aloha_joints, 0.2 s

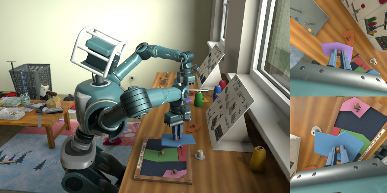R joints -27 130 38 123 -58 76 -60, 356 -245 105, 0 0 -100, -94 -35 0, 13. L joints 129 13 -114 77 -50 88 -110, 480 47 183, 0 0 -100, 27 -96 0, 13. Torso joints 252. Base. Camera 87 -1154 676, 13 92 -37, 99 -15 -2
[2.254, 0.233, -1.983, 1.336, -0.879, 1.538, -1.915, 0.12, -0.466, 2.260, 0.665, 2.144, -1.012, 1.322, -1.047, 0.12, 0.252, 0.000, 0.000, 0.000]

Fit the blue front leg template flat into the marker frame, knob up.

[2.254, 0.234, -1.983, 1.337, -0.879, 1.538, -1.915, 0.00, -0.474, 2.354, 0.719, 2.253, -0.965, 1.215, -0.873, 0.00, 0.252, 0.000, 0.000, 0.000]
